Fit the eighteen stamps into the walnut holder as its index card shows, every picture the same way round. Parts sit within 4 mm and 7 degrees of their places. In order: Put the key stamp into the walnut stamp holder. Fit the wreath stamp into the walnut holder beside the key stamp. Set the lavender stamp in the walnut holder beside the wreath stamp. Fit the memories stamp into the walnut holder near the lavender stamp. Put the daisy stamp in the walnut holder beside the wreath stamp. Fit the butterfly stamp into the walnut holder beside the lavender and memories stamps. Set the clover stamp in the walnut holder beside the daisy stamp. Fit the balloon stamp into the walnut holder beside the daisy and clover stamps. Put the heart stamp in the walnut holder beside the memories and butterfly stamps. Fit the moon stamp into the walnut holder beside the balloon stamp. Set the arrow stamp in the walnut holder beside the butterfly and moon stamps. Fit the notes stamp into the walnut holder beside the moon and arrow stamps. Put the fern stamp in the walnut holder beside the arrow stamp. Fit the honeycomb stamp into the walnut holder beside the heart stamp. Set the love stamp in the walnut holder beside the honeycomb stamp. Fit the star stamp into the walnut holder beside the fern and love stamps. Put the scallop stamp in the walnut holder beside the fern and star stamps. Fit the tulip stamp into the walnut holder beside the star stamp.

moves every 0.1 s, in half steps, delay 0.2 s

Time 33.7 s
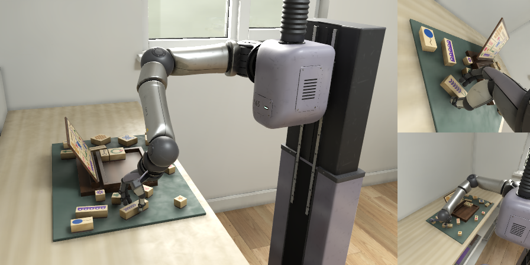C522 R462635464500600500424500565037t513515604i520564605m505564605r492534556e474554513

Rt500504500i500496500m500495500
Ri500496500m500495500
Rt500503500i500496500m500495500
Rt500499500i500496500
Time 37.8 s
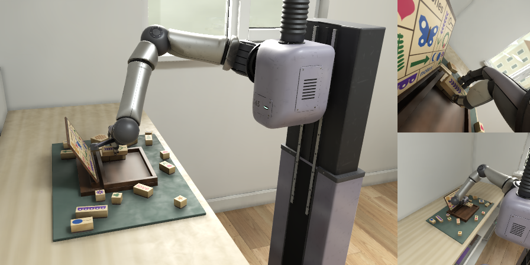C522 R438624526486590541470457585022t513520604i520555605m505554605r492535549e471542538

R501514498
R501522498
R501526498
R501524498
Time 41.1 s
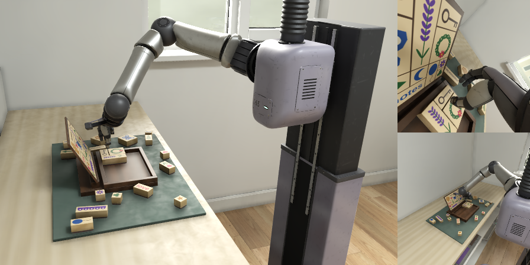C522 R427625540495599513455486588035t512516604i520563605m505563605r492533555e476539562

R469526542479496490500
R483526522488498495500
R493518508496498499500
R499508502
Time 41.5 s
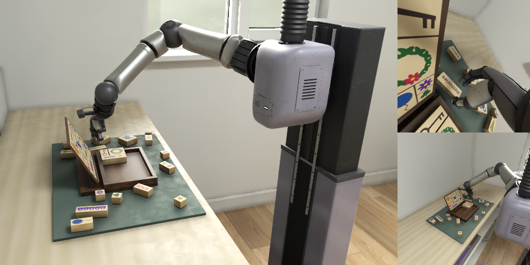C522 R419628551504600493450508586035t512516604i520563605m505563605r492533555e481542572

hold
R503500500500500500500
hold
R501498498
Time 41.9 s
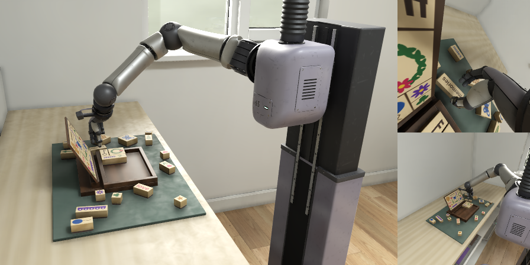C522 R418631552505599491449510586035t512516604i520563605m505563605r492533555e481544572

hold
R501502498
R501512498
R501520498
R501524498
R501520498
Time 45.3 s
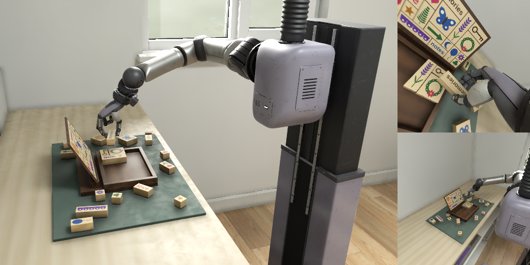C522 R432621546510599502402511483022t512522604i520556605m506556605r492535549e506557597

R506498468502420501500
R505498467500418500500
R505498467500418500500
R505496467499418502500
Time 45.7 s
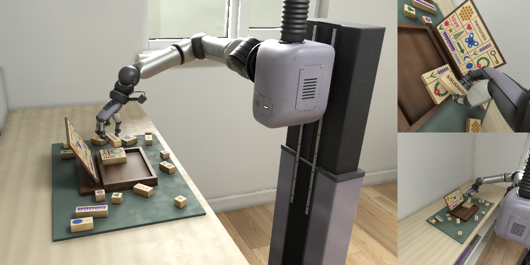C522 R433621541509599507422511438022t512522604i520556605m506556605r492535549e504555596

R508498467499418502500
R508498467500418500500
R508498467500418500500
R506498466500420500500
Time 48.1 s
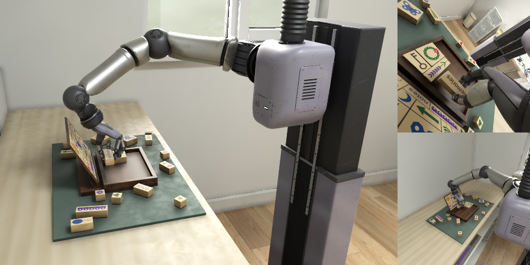C522 R437624511491600497594510532022t512522604i520556605m506556605r492535549e471546544

hold
hold
R503500500
R503506500499502502500
R503512500
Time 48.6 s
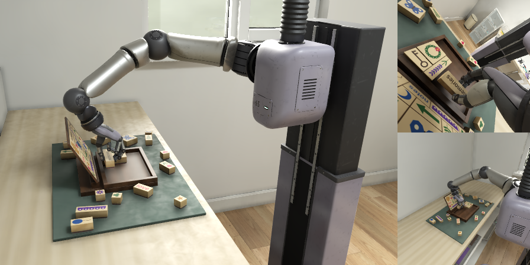C522 R437625511490599497594510533022t512522604i520556605m506556605r492535549e471546544

R503516500500502500500e499516502
R503520500
R503524500
R503524500
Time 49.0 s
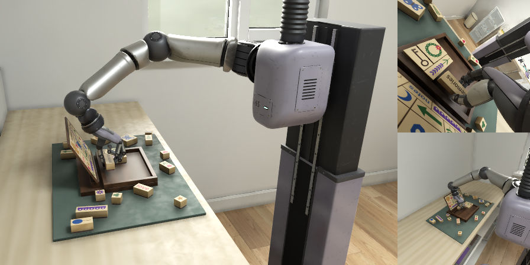C522 R438627511490599496594510531022t512522604i520556605m506556605r492535549e471548544

R501520498
R497512500
R495506503
R496502505
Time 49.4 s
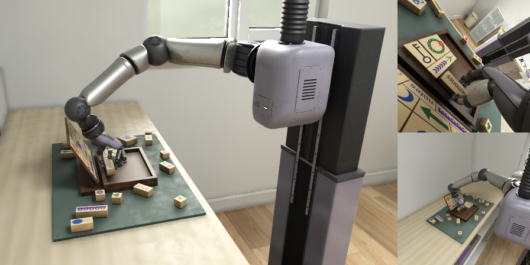C522 R437632511490599496594510531022t512522604i520556605m506556605r492535549e470551543

hold
hold
hold
Rt501504500i500499500m500498500
Rt501500500i500499500m500499500
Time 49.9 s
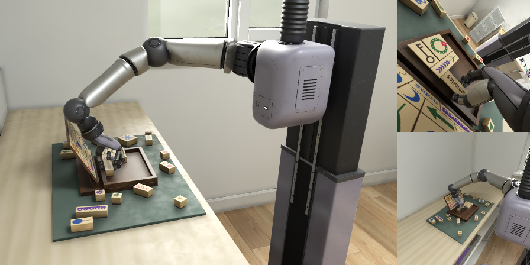C522 R437633511490599497594510531022t512522604i520556605m506556605r492535549e470552542

Rt500498500i500501500m500501500
Rt500497500i500503500m500503500
Rt500497500i500504500m500505500
Rt500497500i500504500m500505500
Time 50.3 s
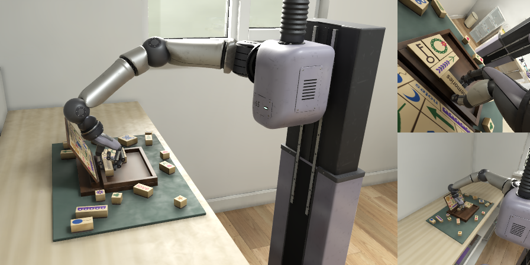C522 R437632511490599497594510531024t513520605i520557605m506557606r492535549e470552542

Ri500503500r500499503
Rr500499504
Rr500499505
hold
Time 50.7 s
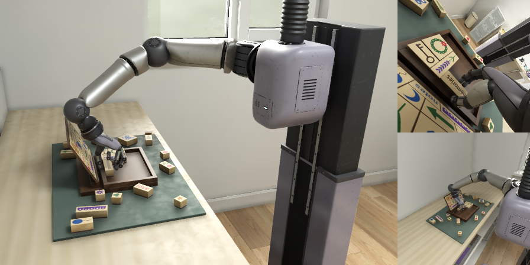C522 R437632511490599497594510531032t513517605i520561605m506562606r492535551e470552542

R501490498r500500502
R501478498r500500501
R501466496500508500500
R504462490498520499500
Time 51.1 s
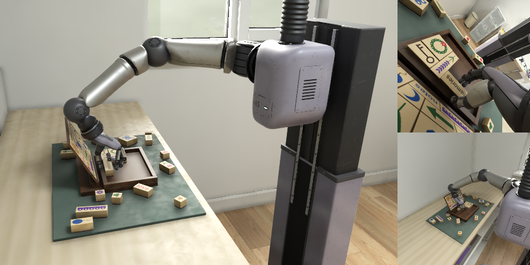C522 R436632511490599497594510531033t513517605i520562605m506562606r492534555e470551542

R503468487498524499500
Re502478494
R503492497e500474482
Re502466473
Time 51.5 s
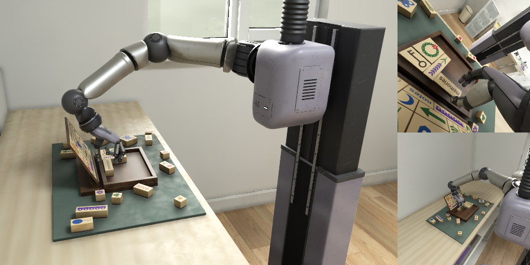C522 R437626510490599497597510521033t513516605i520562605m506562606r492534555e470549544

Re502470470
R503498497500504500500t500498500i500503500m499502500e504472469
R503494487497524500500e502484489
R503490476496548499500i500502500e500496506
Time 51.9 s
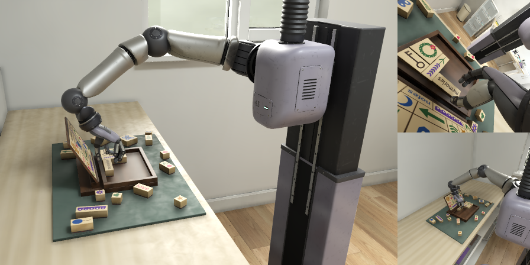C522 R437626510491600497597510520033t513516605i520562605m506562606r492534555e471543540

R504492469496566499500
R505496464494572498500
R506500463493574499500
R507500461493576499500
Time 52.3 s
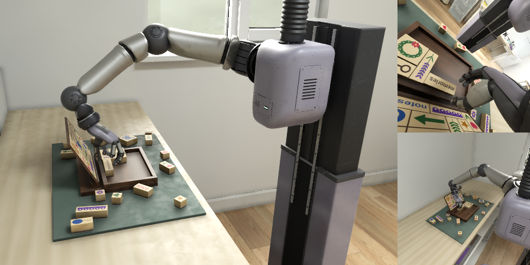C522 R437625506490599498599510490037t512515605i520564605m505564606r492534555e471542539

R506500463493576499500
R506500463493576502500
R506502463493576502500
R506502463495576503500
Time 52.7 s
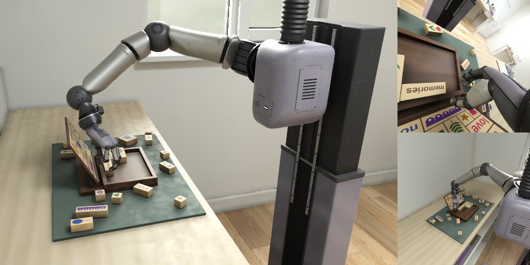C522 R438625499490599498584508446037t512515605i520564605m505564606r492534555e472540544

R506502463495574503500
R504502461493574505500
R504502461495576506500
R506502463495576506500
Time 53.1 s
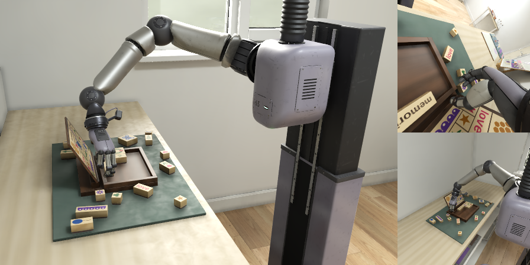C522 R438626492487599500550507414037t512515605i520564605m505564606r492534555e473537549

R506500466496576507500
R505500467496576507500
R502500470496576507500
R501500472499576507500
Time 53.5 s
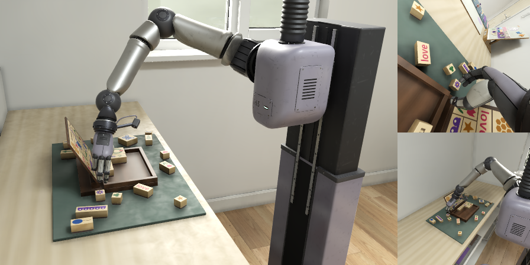C522 R439627486485599504504505400037t512515605i520564605m505564606r492534555e475531549

R500500476499578507500
R499500480501578508500
R498498485502578510500e526470395
R495498488503578508500e533476386
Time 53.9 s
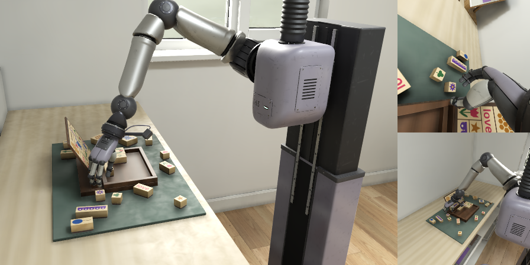C522 R439627481485598511457503410037t512515605i520564605m505564606r492534555e477523537

R495500490505576507500
R495504490505574507500
R495508490503566505500e543508399
R497512492503554505500e533518423
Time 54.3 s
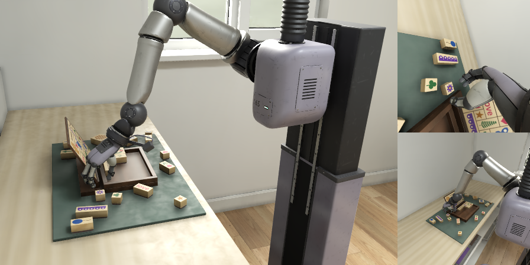C522 R438627480488597519420502440037t512515605i520564605m505564606r492534555e482518517

R498518496503538503500
R501518498502522501500
R503514500
R503506500
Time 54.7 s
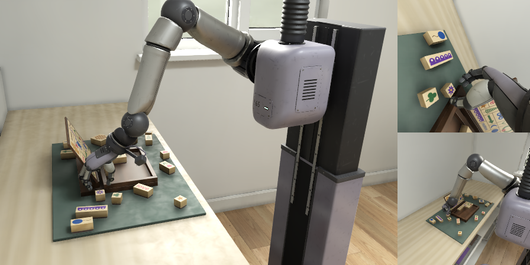C522 R437630479492597525405500467037t512515605i520564605m505564606r492534555e489521501

hold
hold
R501508498
R500518500
R500524500
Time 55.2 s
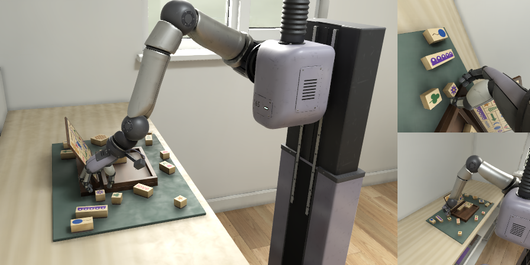C522 R437631479493597525405500470037t512515605i520564605m505564606r492534555e489522500

R500524500
R503518500
Rt500505500i500496500m500495500
Rt500506500i500495500m500494500
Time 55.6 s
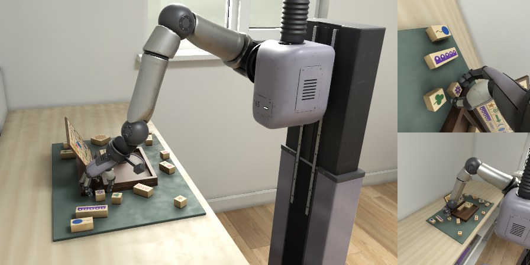C522 R437635479493597525405501470037t512515605i520564605m505564606r492534555e487526500

Rt500506500i500495500
R500498500t500506500i500495500m500494500
Rt500505500i500495500m500494500
Rt500505500i500495500m500494500
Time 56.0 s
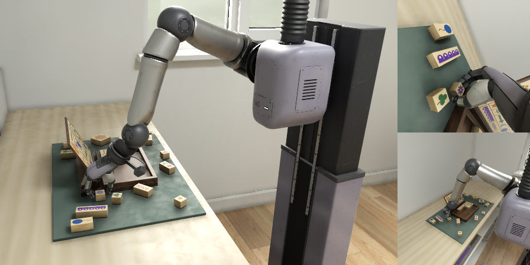C522 R437636479493597525405500470027t513520605i520560605m505559606r492534555e487527500

Rt500502499i500499500m500498499
Rt500507498i500498499m500497498r500500499
Rt501509498r500500497
Ri499496499m500496498
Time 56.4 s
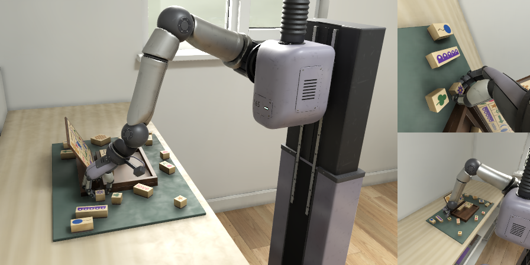C522 R437636479493597525405500470022t513521605i520556606m505556606r492534555e487527500

R503496500
R503486500r500500498
R503472500502502501500
R504448501502504501500
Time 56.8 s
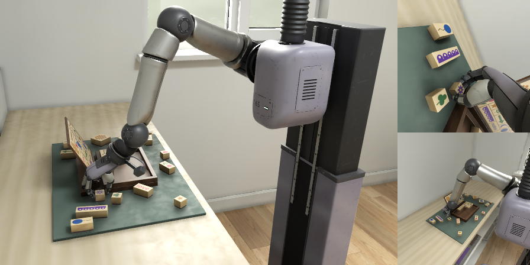C522 R437636479493597525405500470021t513522605i520556605m505556605r492534552e487526500

R510432506500508500500t500508498r500501498
R525434517500522500500
R542450531500536500500
R550470546500548500500
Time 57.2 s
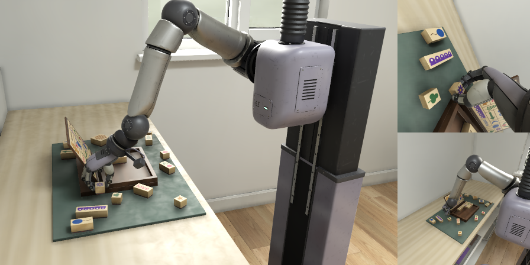C522 R437628479493597525404500472021t513522605i520556605m505556605r492534550e490520500

R548484558500556500500
R537492570500560500500
R527496579501560498500
R513498586501558498500
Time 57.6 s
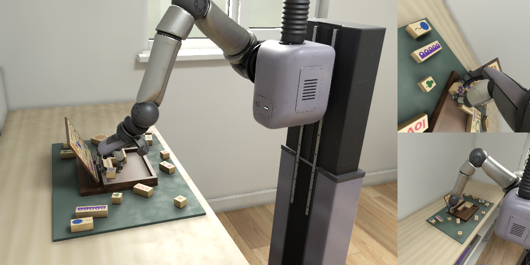C522 R445622486499597525400500498021t513522605i520556605m505556605r492535549e496513500

R505498592501558498500
R498498594502558501500
R496496595502556501500
R495496594500556500500
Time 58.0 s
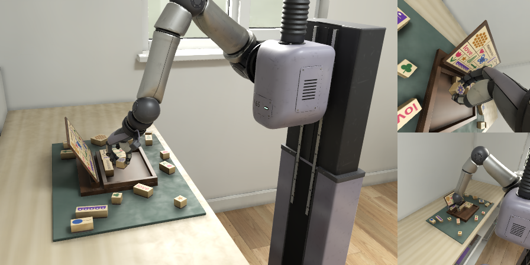C522 R449621501509597524406501534021t513522605i520556605m505556605r492535549e493512505

R494496595500556500500
R494496595501556498500e475504550
R494498595501556498500
R495498591500554500500
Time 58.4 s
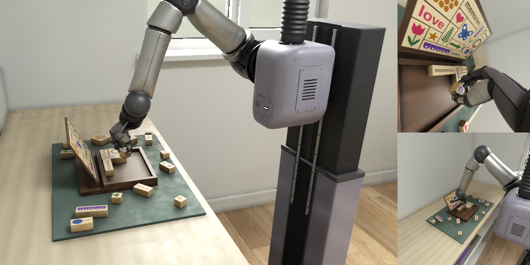C522 R448621518517597519424500565021t513522605i520556605m505556605r492535549e488512514

R496502590502552501500
R498508578502544501500
R499514562502536501500
R499516541500524500500
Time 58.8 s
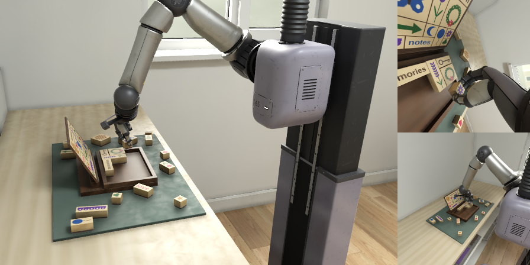C522 R447621535523597512450501587021t513522605i520556605m505556605r492535549e484513524

R500516521500514500500
R501512508
R502506501
hold
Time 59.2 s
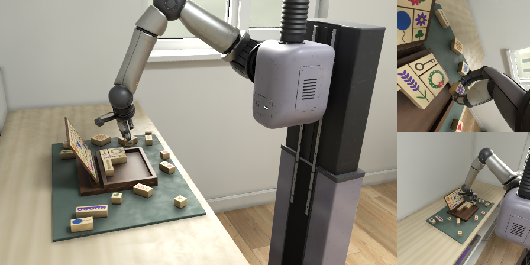C522 R446624544525597508466501594021t513522605i520556605m505556605r492535549e481516529

hold
R500502497502496501500
R498506496502494501500
R500512497
